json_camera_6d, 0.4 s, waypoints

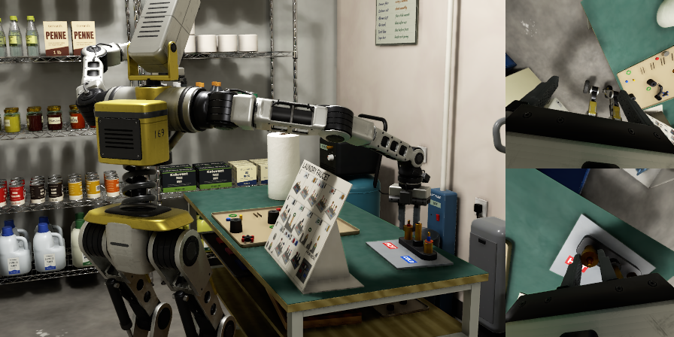R 463 171 1771, 3 98 20, 85 8 -52, 29. L -309 -252 2220, 2 98 19, 91 6 -41, 110. Base. Camera 581, -2 -98 -19
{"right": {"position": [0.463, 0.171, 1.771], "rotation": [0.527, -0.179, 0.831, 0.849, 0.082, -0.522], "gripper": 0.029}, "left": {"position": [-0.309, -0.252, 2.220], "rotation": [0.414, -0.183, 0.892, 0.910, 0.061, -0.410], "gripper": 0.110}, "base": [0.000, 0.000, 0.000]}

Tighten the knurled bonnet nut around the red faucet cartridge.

{"right": {"position": [0.463, 0.174, 1.771], "rotation": [0.989, -0.049, 0.141, 0.148, 0.191, -0.970], "gripper": 0.000}, "left": {"position": [-0.308, -0.252, 2.220], "rotation": [0.414, -0.183, 0.892, 0.910, 0.061, -0.410], "gripper": 0.110}, "base": [0.000, 0.000, 0.000]}
